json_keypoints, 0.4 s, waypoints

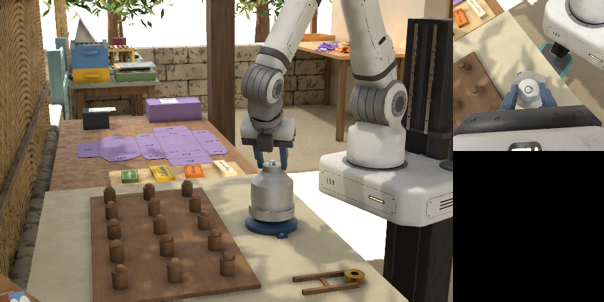R 391 -2 142, -37 -32 -87, -66 76 0, 43. Camera 1128 961 511, -52 -81 -27, -84 54 -1
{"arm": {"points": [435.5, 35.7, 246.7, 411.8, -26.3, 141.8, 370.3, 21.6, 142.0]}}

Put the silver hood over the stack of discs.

{"arm": {"points": [434.8, 36.2, 243.6, 418.0, -33.4, 138.9, 364.1, 28.8, 138.6]}}
